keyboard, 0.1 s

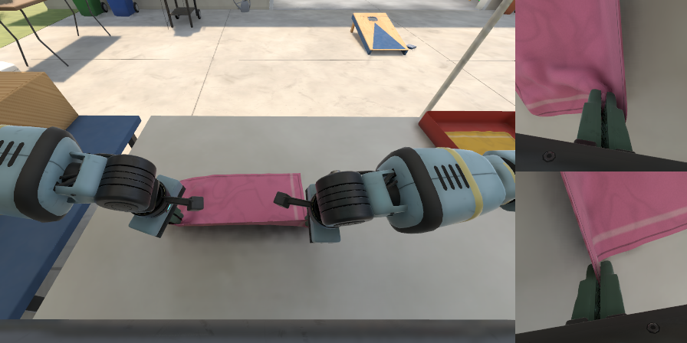R 128 462 229, 0 95 31, 0 -31 95, 2. L -196 453 234, 0 97 24, -31 22 -92, 3. Base. Head 0 50. Camera 530, 0 77 64, 100 0 0

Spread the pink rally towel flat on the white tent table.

R> a1 f7 s9 k1 x2 L> a1 f7 s9 k1 e1 x1
